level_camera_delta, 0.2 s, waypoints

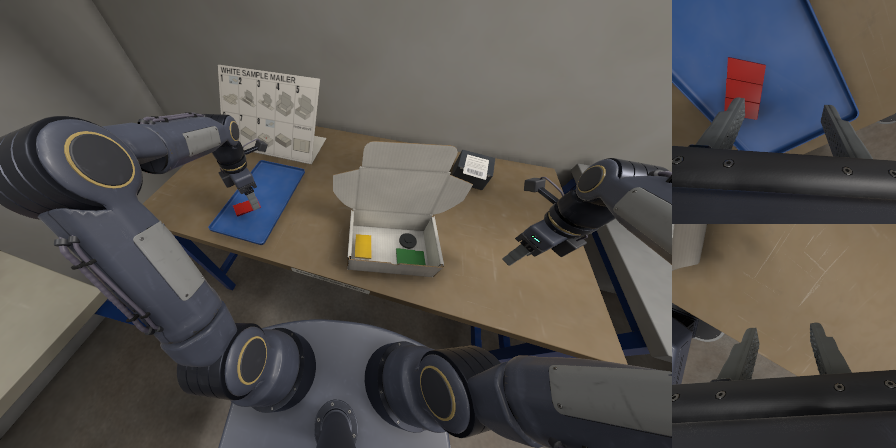R 423 462 242, 0 100 0, 91 0 41, 50. L -267 516 469, 0 100 0, 59 0 -81, 75. Base. Head 6 54. Camera 613, 0 81 58, 100 0 0

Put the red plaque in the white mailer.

R500500500500500500500 L457507525500520500500 B500500500
